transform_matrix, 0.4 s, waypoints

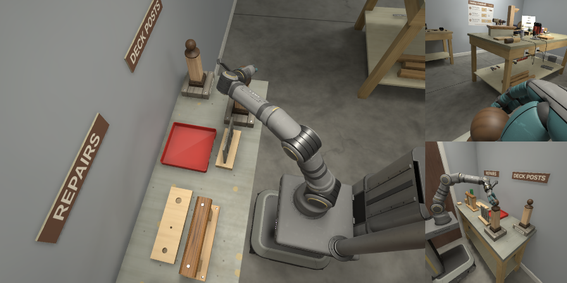R 406 -410 1090, 30 -60 -75, -86 -50 6, 46, tips 12 10 104, 18 68 106, 3 68 106. Base. Camera 319 301 1879, 16 -42 -89, -97 -21 -8
matrix: 0.407 -0.863 0.298 0.406 -0.627 -0.502 -0.596 -0.410 0.664 0.056 -0.746 1.090; gripper: 0.046; thumb: 0.012 0.010 0.104; index: 0.018 0.068 0.106; middle: 0.003 0.068 0.106
base: 0.000 0.000 0.000

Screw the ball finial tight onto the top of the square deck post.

matrix: 0.664 -0.722 0.195 0.403 -0.576 -0.660 -0.482 -0.435 0.477 0.208 -0.854 1.095; gripper: 0.081; thumb: 0.013 -0.012 0.102; index: 0.018 0.085 0.106; middle: 0.003 0.087 0.105
